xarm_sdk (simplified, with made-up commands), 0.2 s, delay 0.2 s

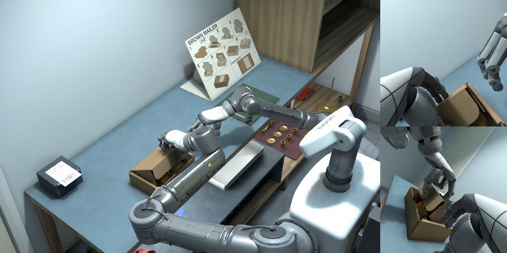R 648 -176 92, 23 39 -89, 45 77 46, 52, tips 13 16 134, 25 85 135, 7 85 136, -11 43 71. L 672 -38 111, 31 1 -95, -95 -2 -31, 50, tips 13 -16 134, 25 -82 135, 7 -82 135, -11 -44 65. Base. Camera -194 887 1289, 49 -59 -64, -78 -63 -2
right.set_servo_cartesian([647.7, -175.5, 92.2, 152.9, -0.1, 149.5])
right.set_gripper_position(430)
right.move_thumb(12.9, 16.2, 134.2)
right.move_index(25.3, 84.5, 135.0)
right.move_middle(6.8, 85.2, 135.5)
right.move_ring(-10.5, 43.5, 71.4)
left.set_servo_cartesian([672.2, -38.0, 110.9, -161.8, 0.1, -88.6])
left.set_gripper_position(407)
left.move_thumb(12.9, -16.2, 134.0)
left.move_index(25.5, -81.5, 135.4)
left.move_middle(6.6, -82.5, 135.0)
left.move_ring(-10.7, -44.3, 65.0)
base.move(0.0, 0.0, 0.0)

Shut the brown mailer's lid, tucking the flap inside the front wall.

right.set_servo_cartesian([647.9, -175.5, 91.8, 152.9, -0.1, 149.5])
right.set_gripper_position(431)
right.move_thumb(13.3, 16.7, 134.2)
right.move_middle(6.8, 84.6, 135.5)
right.move_ring(-10.5, 43.3, 70.8)
left.set_servo_cartesian([668.7, -37.9, 94.3, -158.4, -0.1, -88.5])
left.set_gripper_position(306)
left.move_thumb(12.7, -22.5, 133.7)
left.move_index(25.8, -81.5, 135.4)
left.move_middle(6.6, -81.2, 134.8)
left.move_ring(-10.7, -44.7, 66.1)
base.move(-0.1, 0.0, 0.0)
